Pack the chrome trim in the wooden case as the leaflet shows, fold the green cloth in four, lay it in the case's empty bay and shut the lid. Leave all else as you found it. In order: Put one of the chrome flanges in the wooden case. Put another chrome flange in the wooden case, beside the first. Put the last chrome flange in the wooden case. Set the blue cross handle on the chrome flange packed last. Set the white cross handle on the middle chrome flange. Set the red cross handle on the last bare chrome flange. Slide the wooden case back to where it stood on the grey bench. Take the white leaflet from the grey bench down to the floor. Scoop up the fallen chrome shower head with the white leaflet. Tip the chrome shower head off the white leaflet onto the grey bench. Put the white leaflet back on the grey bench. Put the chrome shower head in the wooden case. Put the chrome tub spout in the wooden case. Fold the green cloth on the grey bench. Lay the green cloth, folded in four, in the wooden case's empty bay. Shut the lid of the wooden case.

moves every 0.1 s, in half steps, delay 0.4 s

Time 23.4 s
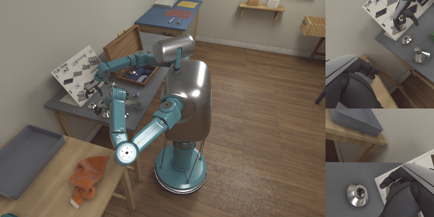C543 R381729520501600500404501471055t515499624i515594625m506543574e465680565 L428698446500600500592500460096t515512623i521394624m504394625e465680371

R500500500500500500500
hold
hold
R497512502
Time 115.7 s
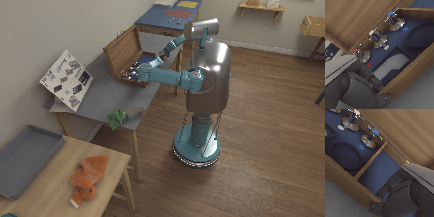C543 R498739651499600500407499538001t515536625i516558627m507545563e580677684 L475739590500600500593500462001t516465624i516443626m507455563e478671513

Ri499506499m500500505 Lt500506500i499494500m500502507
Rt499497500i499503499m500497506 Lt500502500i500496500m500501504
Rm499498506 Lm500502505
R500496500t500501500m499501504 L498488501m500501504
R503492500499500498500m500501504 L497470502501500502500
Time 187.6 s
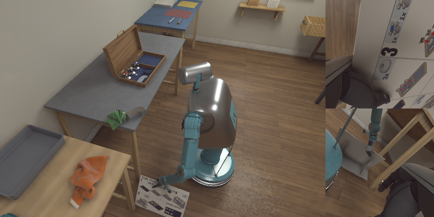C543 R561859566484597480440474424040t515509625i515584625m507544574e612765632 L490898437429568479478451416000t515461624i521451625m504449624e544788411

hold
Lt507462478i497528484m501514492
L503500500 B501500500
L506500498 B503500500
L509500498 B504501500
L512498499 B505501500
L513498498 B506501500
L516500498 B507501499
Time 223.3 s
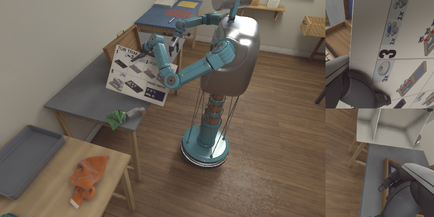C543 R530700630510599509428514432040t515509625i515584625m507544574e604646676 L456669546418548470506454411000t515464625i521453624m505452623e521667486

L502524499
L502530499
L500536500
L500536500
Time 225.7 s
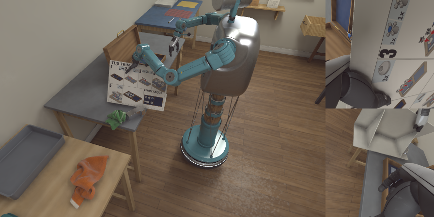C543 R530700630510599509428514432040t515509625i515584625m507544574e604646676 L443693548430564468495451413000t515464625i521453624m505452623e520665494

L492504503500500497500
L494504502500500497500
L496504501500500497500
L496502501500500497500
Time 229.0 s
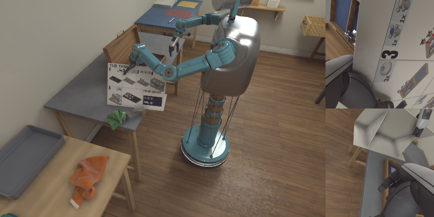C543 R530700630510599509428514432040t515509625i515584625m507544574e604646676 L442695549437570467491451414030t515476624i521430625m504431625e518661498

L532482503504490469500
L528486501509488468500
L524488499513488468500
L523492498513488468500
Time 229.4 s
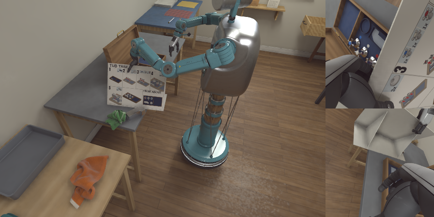C543 R530700630510599509428514432040t515509625i515584625m507544574e604646676 L450690550453581464486453413030t515476624i521430625m504431625e516657502

L523494498511488469500e490478497
L523494498511488472500e490480490
L518494497509490476500e493482490
L513496498507492482500e495488494
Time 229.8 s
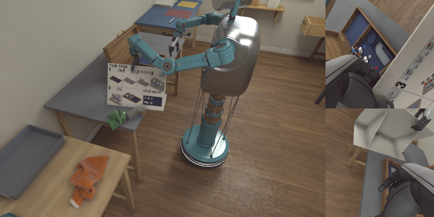C543 R530700630510599509428514432040t515509625i515584625m507544574e604646676 L456688550476592468483464408030t515476624i521430625m504431625e515653504

L506498498503496490500
L503500500502498496500
L501500502
hold
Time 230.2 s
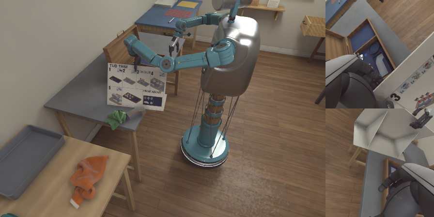C543 R530700630510599509428514432040t515509625i515584625m507544574e604646676 L461687550495596473485473405030t515476624i521430625m504431625e513649502

hold
Lt500496500i500504500m500505500
hold
Lt500496500i500504500
Lt500496500i500504500m500505500
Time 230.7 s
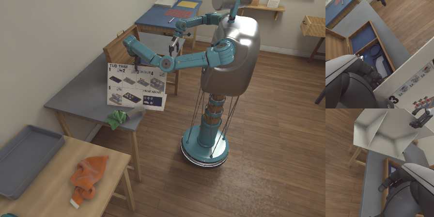C543 R530700630510599509428514432040t515509625i515584625m507544574e604646676 L461687550497597474485474405030t515476624i521430625m504431625e513649502

Li500504500
Lt500497500i500504500m500505500
Lt500497500i500505500m500505500
Lt500497500i500505500m500505500
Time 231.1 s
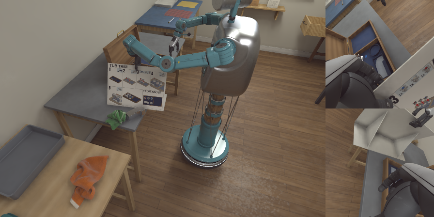C543 R530700630510599509428514432040t515509625i515584625m507544574e604646676 L461687550496597474485474405020t515471624i521435625m504436625e513649502

Lt500496500i500505500m500505500
Lt499496500i500505500m500505500
Lt500501500i500505500m500505500
Lt500502500i500505500m500504500
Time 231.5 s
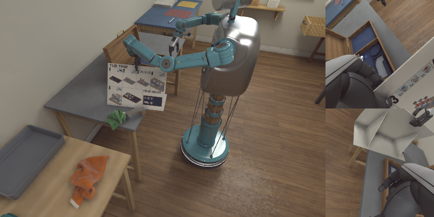C543 R530700630510599509428514432040t515509625i515584625m507544574e604646676 L461687550496597474485474405011t516468624i521441625m504443625e513649502

Lt500496499i500502499m500500499
Lt501485496i499507497m500503498
Lt502474491i498513494m500506497
Lt503470487i498516492m501509496
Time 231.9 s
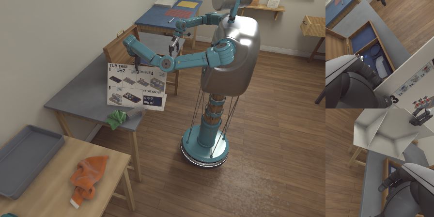C543 R530700630510599509428514432040t515509625i515584625m507544574e604646676 L461687550496597474485474405005t515468624i521447626m504448625e513649502

Li499517491m501509495
Li499518491m501510494
hold
hold
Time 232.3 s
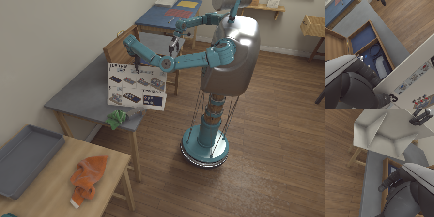C543 R530700630510599509428514432040t515509625i515584625m507544574e604646676 L461687550496597474485474405000t515462624i520449624m504449625e513649502

L500498500
L500496500
L500492500e497492492
L500490500e496490491
L500490500e496492495
L500490500
L500490500
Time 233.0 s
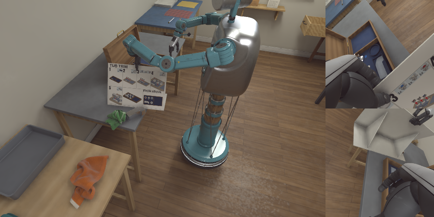C543 R530700630510599509428514432040t515509625i515584625m507544574e604646676 L461687550497597474485474405000t516462624i521450624m505449624e513649502

L500488500
L500488500
L501490502
L501492502
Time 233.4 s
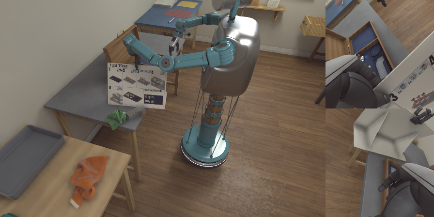C543 R530700630510599509428514432040t515509625i515584625m507544574e604646676 L461685550497597474485474405000t516462624i521449625m505449624e513647501

L500490500
L500490500
L500492500
L501492502e497490492
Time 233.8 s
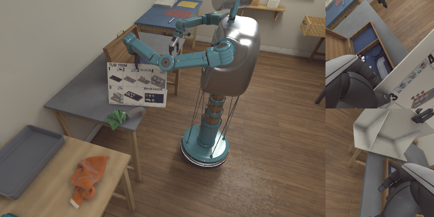C543 R530700630510599509428514432040t515509625i515584625m507544574e604646676 L461683550497597474485474405000t516462624i521449625m505450624e512647501

L500492500e496488491
L499490498
L500492500
L501494502
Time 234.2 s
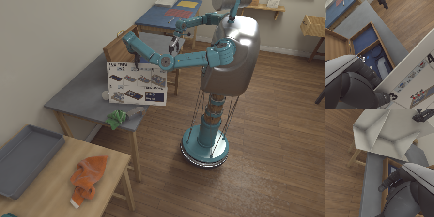C543 R530700630510599509428514432040t515509625i515584625m507544574e604646676 L461682550497597474485474405000t516462624i521450624m505450624e512645501

hold
hold
hold
hold
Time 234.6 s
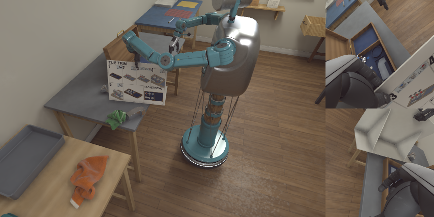C543 R530700630510599509428514432040t515509625i515584625m507544574e604646676 L461680550497597474485474405000t516462624i521450624m505450624e511644500

hold
hold
hold
hold
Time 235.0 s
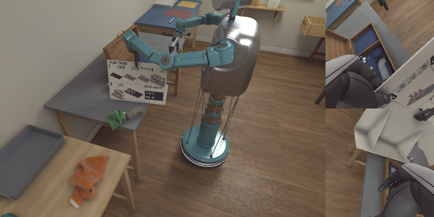C543 R530700630510599509428514432040t515509625i515584625m507544574e604646676 L461680550497597474485474405000t516462624i521450624m505450624e511644500

hold
L503496498
L507492492
L512488489
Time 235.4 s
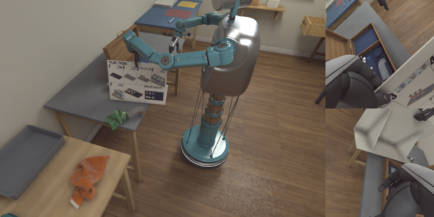C543 R530700630510599509428514432040t515509625i515584625m507544574e604646676 L461680550497597474485474405000t516462624i521450624m505450624e511644500

L514484485
L517478482
L517468480503498500500
L515454476510496500500
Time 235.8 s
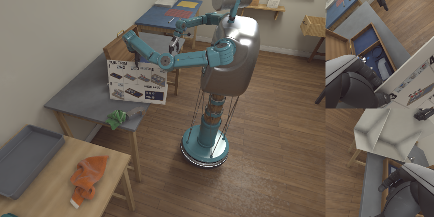C543 R530700630510599509428514432040t515509625i515584625m507544574e604646676 L462679549496597474485474405000t516462624i521450624m505450624e512645498

L512442476516494498500
L511434474518492497500e498490461
L508436471516492498500e499484453
L506448465516486501500e502490446
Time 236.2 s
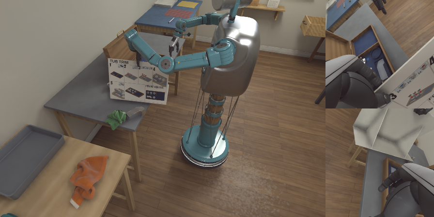C543 R530700630510599509428514432040t515509625i515584625m507544574e604646676 L466674545496597476486476404000t516462624i521450624m505450624e512647492

L504462459513478500500
L499476456513472500500
L496484455511468502500
L495492451508466501500
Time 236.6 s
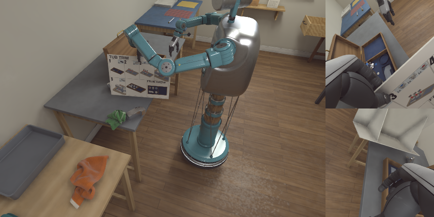C543 R530700630510599509428514432040t515509625i515584625m507544574e604645676 L468661540498599488492488401000t516462624i521450624m505450624e511645482

L494492449508466501500
L496494448510466503500
L495494451510466503500
L495494451508466501500
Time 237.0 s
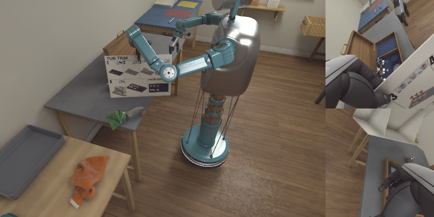C543 R530700630510599509428514432040t515509625i515584625m507544574e604645676 L467657531499600496513496401000t516462624i521450624m505450624e514648472

L494494449508468501500
L494496452508468504500
L495496456505466504500
L495498464504466502500
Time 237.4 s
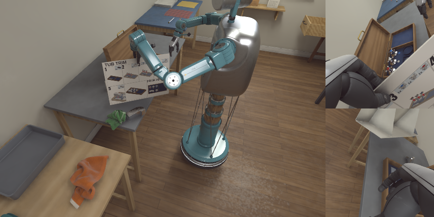C543 R530700630510599509428514432040t515509625i515584625m507544574e604645676 L466656520497600502537503407000t516462624i521450624m505450624e519652461

L494498469502466503500
L497500472502464503500
L497498472504464505500
L494500472502466503500
